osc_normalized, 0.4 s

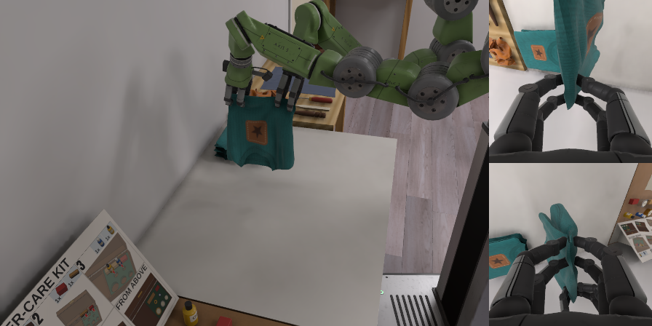R 518 -107 308, 30 31 -90, 20 90 38, 4, tips 18 -10 144, 18 10 144, -18 11 144, -18 -7 143. L 656 -142 310, 13 -32 -94, 27 92 -28, 3, tips 18 10 143, 18 -9 144, -18 -10 144, -18 10 143. Base. Camera 538 1052 916, 8 -82 -57, -100 -6 -5

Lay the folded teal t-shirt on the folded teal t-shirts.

[0.001, 0.004, 0.000, 0.000, 0.001, 0.007, 1.00, 0.000, 0.000, 0.000, 0.000, 0.000, 0.000, 0.000, 0.000, 0.000, 0.000, 0.000, 0.000, -0.003, 0.011, 0.000, 0.001, 0.001, 0.007, 1.00, 0.000, 0.000, 0.000, 0.000, 0.000, 0.000, 0.000, 0.000, 0.000, 0.000, 0.000, 0.000, 0.000, 0.000, 0.000]
